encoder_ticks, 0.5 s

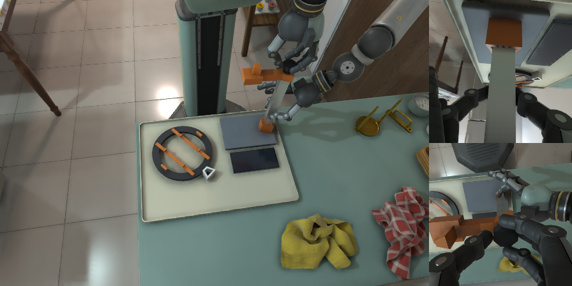R joints 131 6 -102 106 -68 38 112, 406 55 323, -2 2 -100, 16 99 2, 32, tips 0 -19 144, 23 7 142, 0 30 148, -23 9 143. L joints 88 58 -109 123 -34 15 -33, 403 61 124, -10 -73 -68, 99 -13 -1, 18, tips 0 20 144, 23 -85 143, 0 -16 146, -23 -78 145. Torso joints 734. Base. Camera 827 -273 806, -46 17 -87, 28 96 4
3542,2113,887,3251,1270,2481,3327,32,0,-19,144,23,7,142,0,30,148,-23,9,143,3047,2704,805,3443,1666,2221,1672,18,0,20,144,23,-85,143,0,-16,146,-23,-78,145,734,0,0,2048

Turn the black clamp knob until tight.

3573,2111,887,3234,1261,2515,3298,62,0,-38,145,23,44,146,0,45,146,-23,43,146,3119,2763,809,3447,1606,2297,1667,58,0,44,144,23,-96,135,0,-35,147,-23,-99,132,736,0,0,2048
